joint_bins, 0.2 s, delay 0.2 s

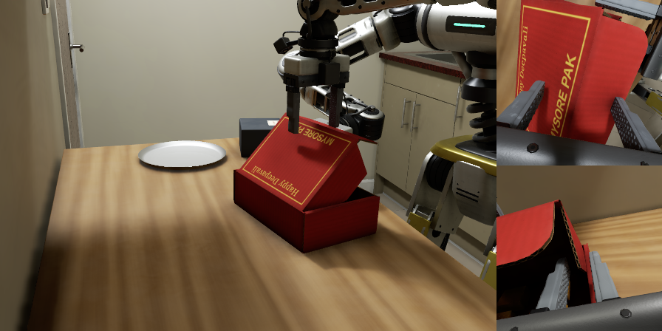R joints 58 38 -106 124 -35 -92 105, 457 -112 105, 99 0 -10, 0 -100 -2, 25. L joints 109 6 -108 77 112 -79 -22, 463 -22 174, 0 0 -100, -100 -3 0, 81. Torso joints 446. Base. Camera 1010 728 405, -46 -83 -32, -88 48 1

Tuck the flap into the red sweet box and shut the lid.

166 177 126 140 189 214 103 59 128 128 128 128 128 128 128 186 128 128 128 128
